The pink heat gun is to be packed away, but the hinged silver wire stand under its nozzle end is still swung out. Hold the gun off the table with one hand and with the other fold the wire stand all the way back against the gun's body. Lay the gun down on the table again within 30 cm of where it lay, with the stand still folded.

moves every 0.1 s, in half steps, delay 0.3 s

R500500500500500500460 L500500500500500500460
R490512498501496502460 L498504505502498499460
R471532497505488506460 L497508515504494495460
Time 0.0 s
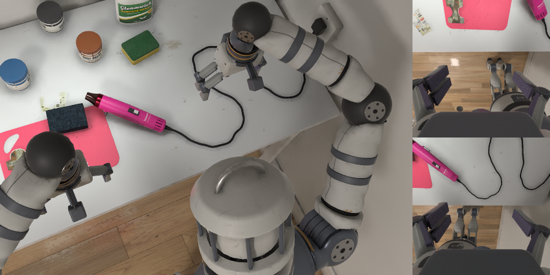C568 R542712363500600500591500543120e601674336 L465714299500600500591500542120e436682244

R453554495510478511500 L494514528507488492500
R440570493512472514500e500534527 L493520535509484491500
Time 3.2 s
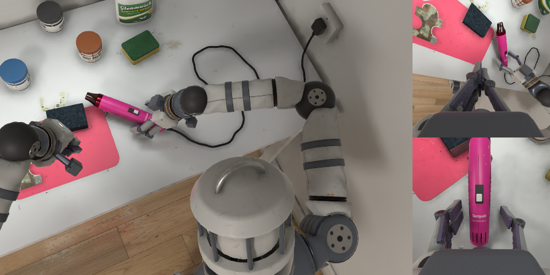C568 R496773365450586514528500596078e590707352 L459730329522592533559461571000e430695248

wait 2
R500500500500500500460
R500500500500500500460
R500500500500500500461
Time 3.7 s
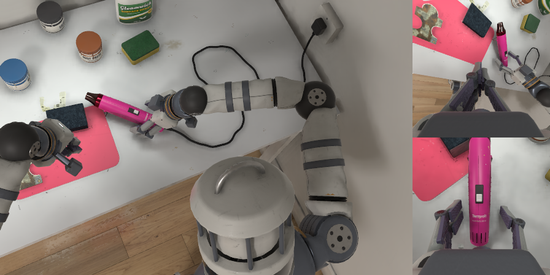C568 R496773365450586514528500596067e590707352 L459730329522592533559461571000e430695248

hold
hold
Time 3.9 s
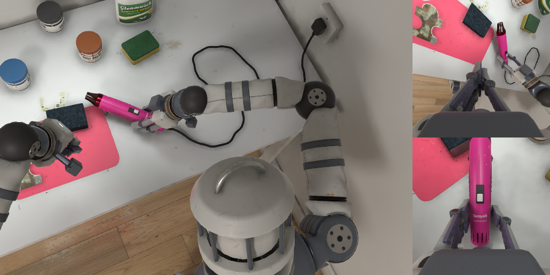C568 R496773365450586514528500596039e590707352 L459730329522592533559461571000e430695248

R500496500 L500502504
R500476500 L500514525503496496500
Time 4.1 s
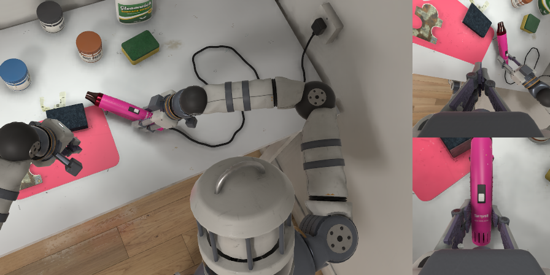C568 R496773365450586514528500596039e590707352 L459730329522592533559461571000e430695248

R500450500 L496528549505490493500
R500426500500500500500 L498542573510484488500
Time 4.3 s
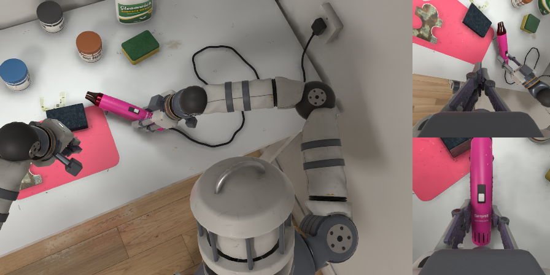C568 R496773365450586514528500596038e590707352 L459730329522592533559461571000e430695248

R500412500499500498500 L500552590513480486500
R500410500498500496500 L505558597517476485500
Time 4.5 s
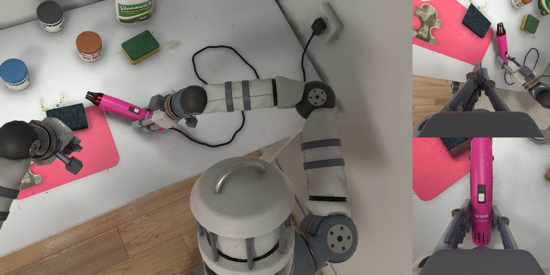C568 R496770365451586514528500596038e591705352 L459732333522591534557459571000e430696251

R499420498498502496500 L510556592519474484500
R499440498500502496500 L511546573518478486500
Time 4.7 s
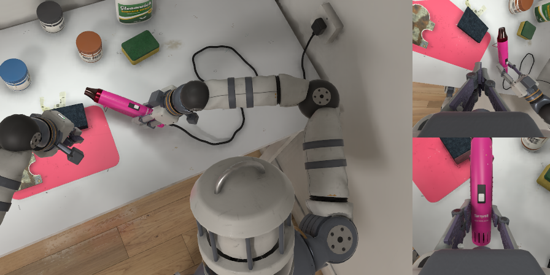C568 R497762364451586514528500596038e591701351 L459736341524589538551455573000e431698256

R499462498 L511530551512484489500
R499480498 L507514526508490494500
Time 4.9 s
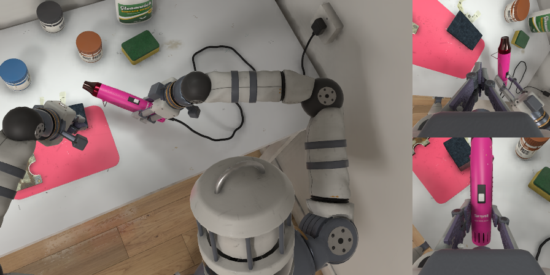C568 R497753364453587513528500596038e591697349 L459743351526586545542448575000e431701261

R500492500500500500500
L500500500
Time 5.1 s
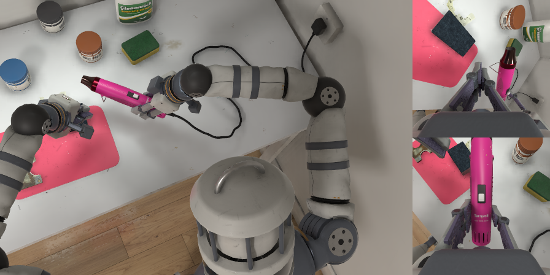C568 R497749364454588514529500596038e590696349 L460746357526583549535444575000e432703262

hold
L502502504
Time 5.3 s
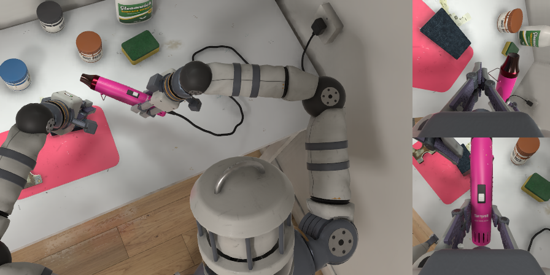C568 R496747364455588514529500596038e590695348 L461748360527581552531441575000e432704264

L507512514502500499500
L514522527
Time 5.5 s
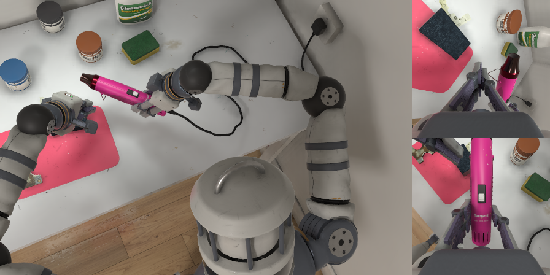C568 R496746364455588514529500596038e590695348 L461748360526580553531441574000e432704263

L522524525
L529516517
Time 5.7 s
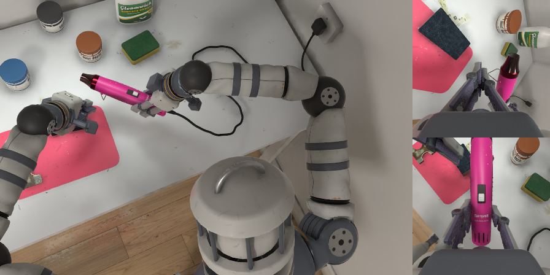C568 R496747364455588514529500596038e590695348 L461748361526580553530440574000e432704265

L535506502
L535496493
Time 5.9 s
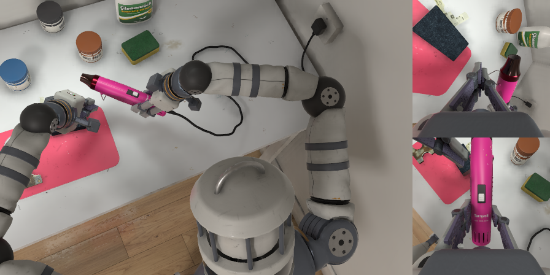C568 R496747364455588514529500596038e589695348 L463751364527580554530440574000e434705267

L531488491
L527484491
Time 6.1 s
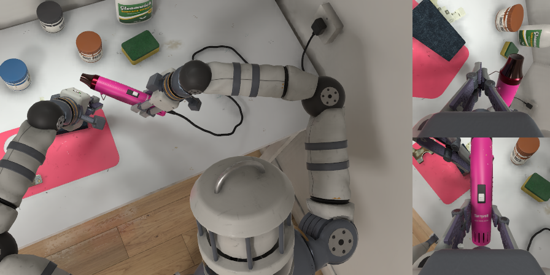C568 R496747364455588514529500596038e589695348 L466753365527580554530440574000e434705269

L525484492
L521482493
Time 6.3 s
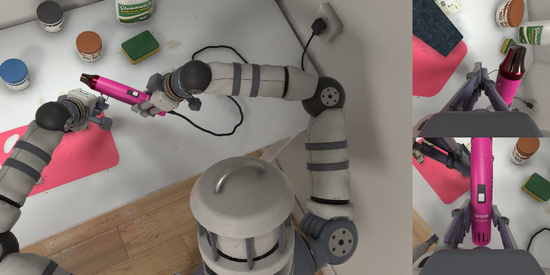C568 R496747364455588514529500596038e590695348 L470752364526580554530440574000e435704269

L516484496
L510486497
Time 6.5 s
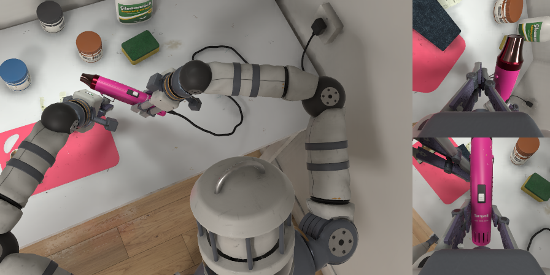C568 R496747364455588514529500596038e590695348 L472750363526580554530440574000e435702268

L504490500
L501492497
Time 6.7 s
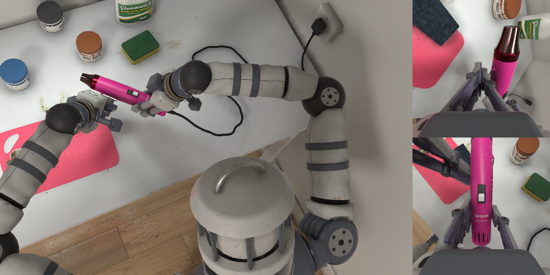C568 R497747364455588514529500596038e590695348 L475748363526580554530440574000e435701268

L494496488
L484500474
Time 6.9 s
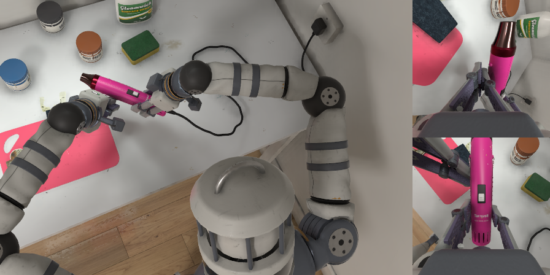C568 R496747364455588514529500596038e590694348 L475747362526580554530440574000e435701268

L469504458
L460502449
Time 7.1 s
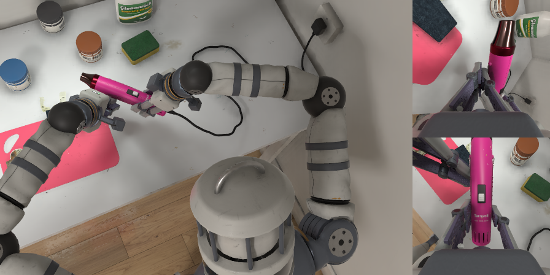C568 R496746364454588514529500596038e590695348 L475747362527580554530440574000e435700267

L472500463
hold
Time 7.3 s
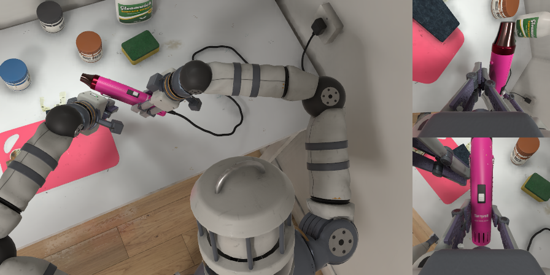C568 R496747364455588514529500596038e590695348 L473747359527580554530440574000e433701263

L499502498
hold
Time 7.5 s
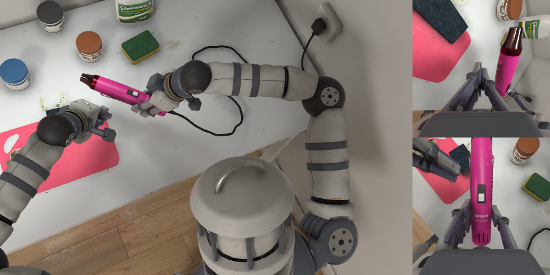C568 R496747364455588514529500596038e590695348 L469747353527580554530439574000e430702258

hold
L500500500
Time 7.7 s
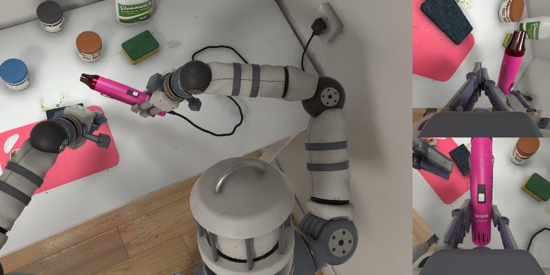C568 R497747364455588514529500596038e590695348 L468747353527580554530440574000e430702258

R509508500500500500500 L498494496500500500540
R522522500497500495500 L495486491500500500540
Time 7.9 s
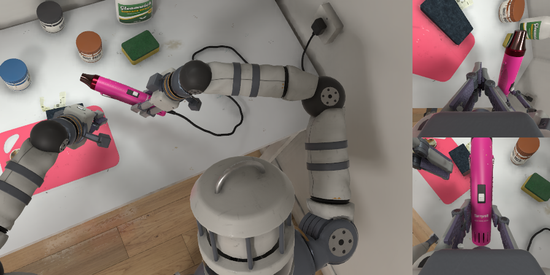C568 R496747364455588514529500596038e589695348 L468747353527580554530440574000e430702258

R531544499497500490500 L492476484500500500540
R534564500495500487500 L490472480500500500540
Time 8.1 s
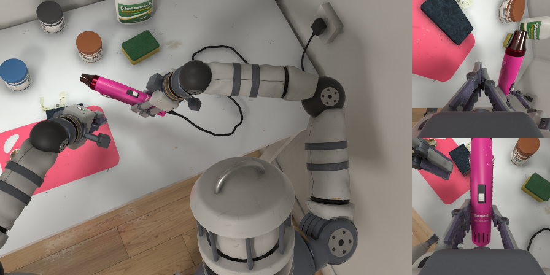C568 R496747364455588514529500596038e590695349 L468747353527580554530440574000e430702258

R527580500495498487500 L490470480500500500540
R520582499497498490500 L492472484500500500540
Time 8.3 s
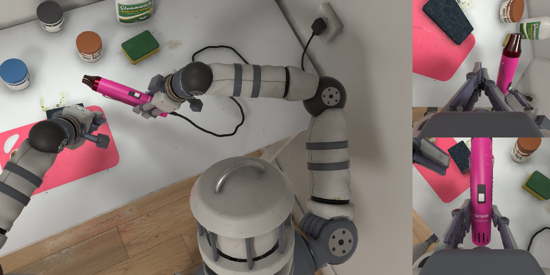C568 R499750364457589513529500596038e591696349 L468745351527580554530440574000e430701256

R512576498499500494500 L493478486500500500540
R506562499 L494484489500500500540
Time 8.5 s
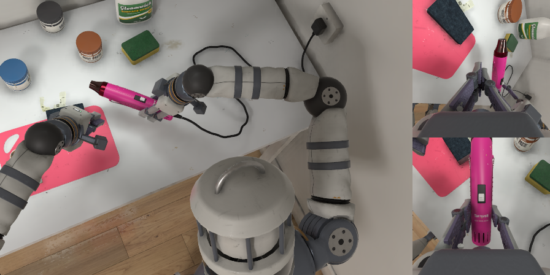C568 R502756364461591512529500596038e592697350 L467743350527580554530440574000e430701255

R502544499 L498490492498500501540
R502526499500500500500 L497494495498500501540
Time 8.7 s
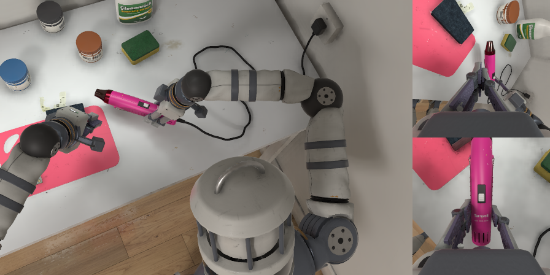C568 R504767364465593510528500596038e591702351 L466739348527580554530440574004e429700252

R502512499 L499496498
L499498498
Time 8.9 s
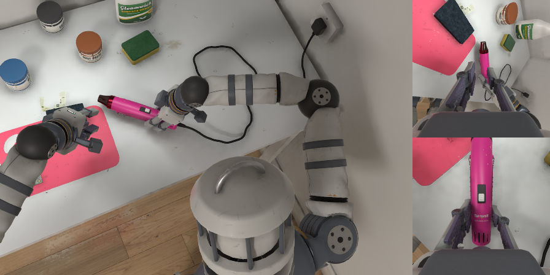C568 R505772364466593510528500596038e590704352 L465738347527580554530439574038e429700252

hold
hold
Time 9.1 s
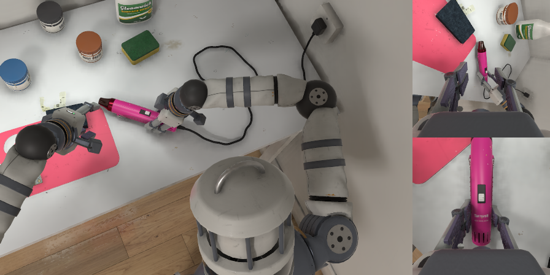C568 R505774364465593510528501596038e590705352 L465737346526580554530440574075e429699251

R500510500502500499539
hold
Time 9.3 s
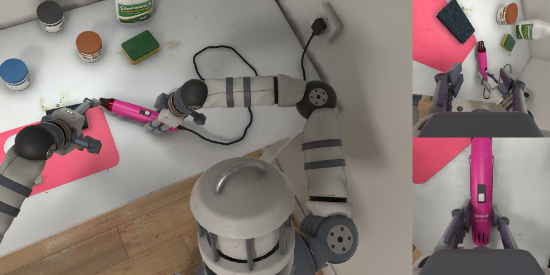C568 R505774364465593509528501596038e590705352 L465737346526580554530440574078e429699251

hold
hold
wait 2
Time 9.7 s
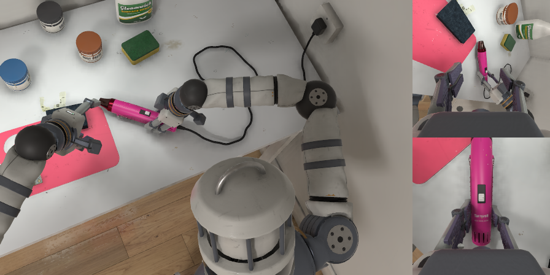C568 R505775364466594509528501596038e590705352 L465737346526580554530440574078e429699251

hold
hold
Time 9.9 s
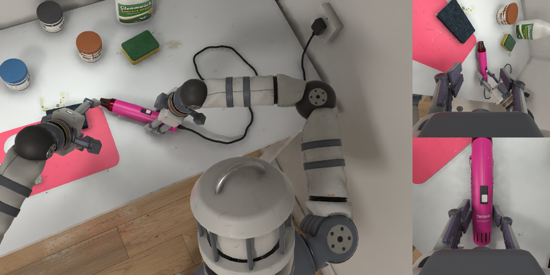C568 R505775364466594509528501596070e590706352 L465737346526580554530440574078e429700251

R503496501
R512470496
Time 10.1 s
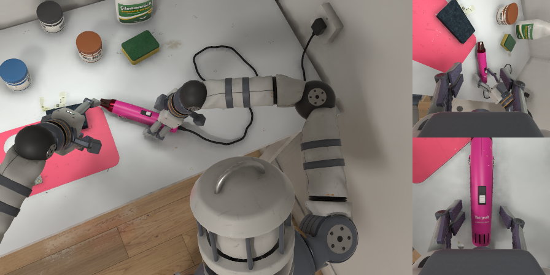C568 R505776364466594510528500596077e590706352 L465737346526580554530440574078e429699251

R521440493
R529416491
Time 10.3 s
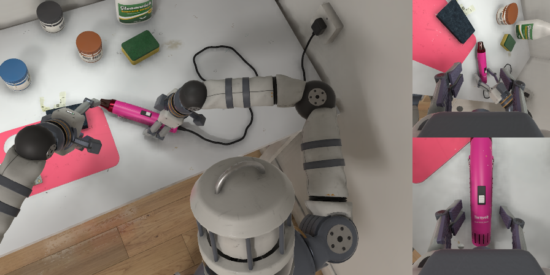C568 R505776364466594510528500596077e590706352 L465737346526580554530440574078e429699251

R534404491
R534404491
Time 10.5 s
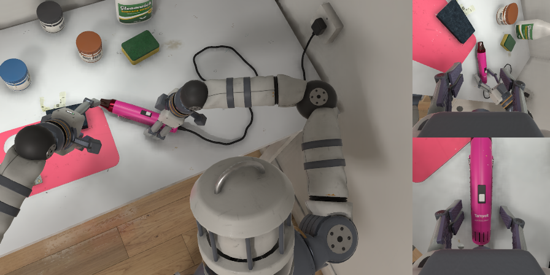C568 R506772364466593510528500596078e593703351 L465737346526580554530440574078e429699251

R529420491
R517452493
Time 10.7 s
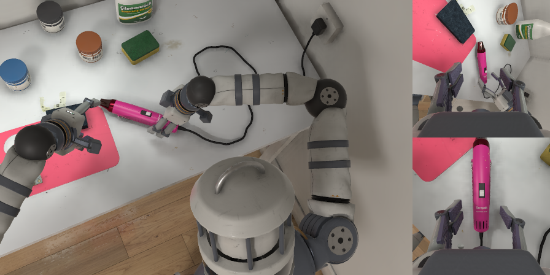C568 R509765363466593510528500596078e595700351 L465737346526580554530440574078e429699251

hold
R500498500
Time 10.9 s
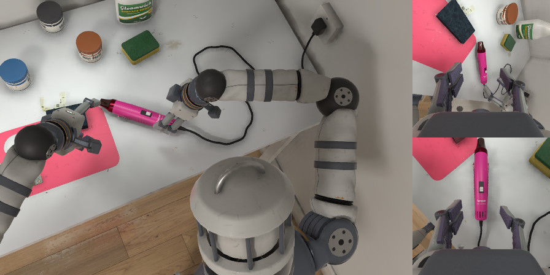C568 R513753362465593510528500596078e601694349 L465737346526580554530440574078e429699251

hold
hold
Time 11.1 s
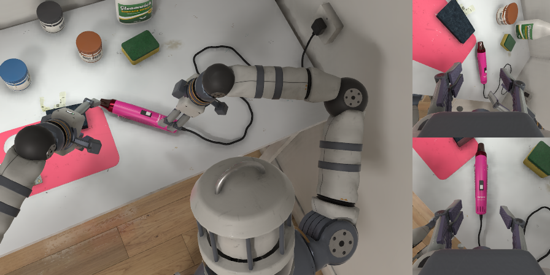C568 R514749361465593510528500596078e602693348 L465737346526580554530440574078e429699251

hold
hold
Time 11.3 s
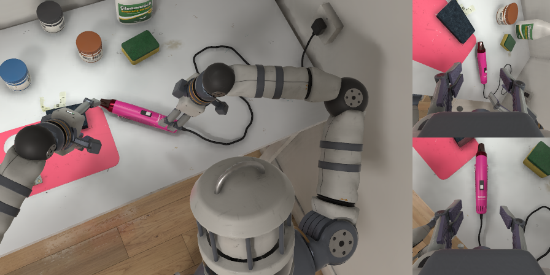C568 R514749361466593510528500596078e601693348 L465737346526580554530440574078e429699251

hold
hold
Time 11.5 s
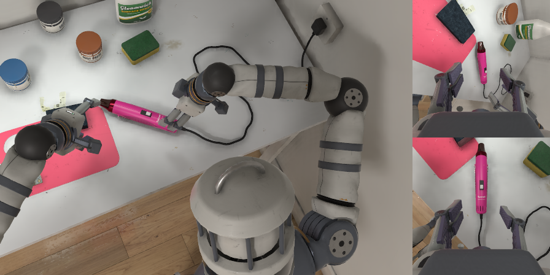C568 R514749361466593510528500596078e601693348 L465737346526580554530440574078e429699251

hold
hold
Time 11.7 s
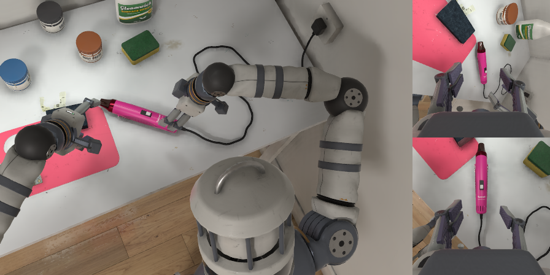C568 R514749361466593510528500596078e601693348 L465737346526580554530440574078e429699251

hold
hold
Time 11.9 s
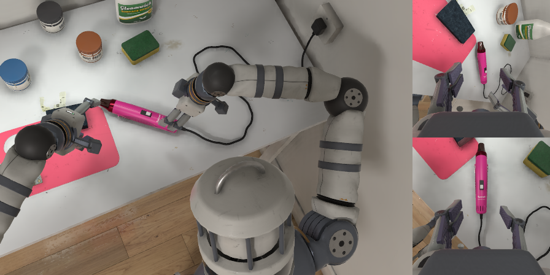C568 R514749361466593510528500596078e601693348 L465737346526580554530440574078e429699251

hold
hold
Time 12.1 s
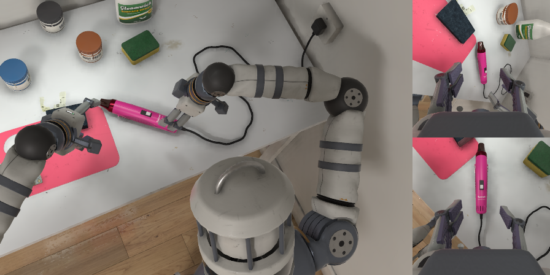C568 R514749361466593510528500596078e601693348 L465737346526580554530440574078e429699251

done
